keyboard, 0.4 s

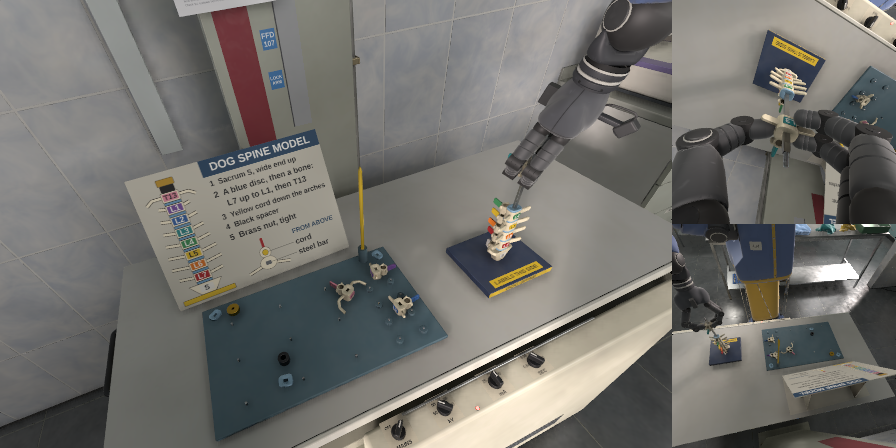R 321 370 521, -16 97 19, -74 1 -67, 20, tips 0 -22 158, 15 20 160, -15 21 160. Base. Camera 616, -6 67 74, 100 9 0

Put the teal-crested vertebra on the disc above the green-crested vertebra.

> a2 f52 w1 i5 j5 x15
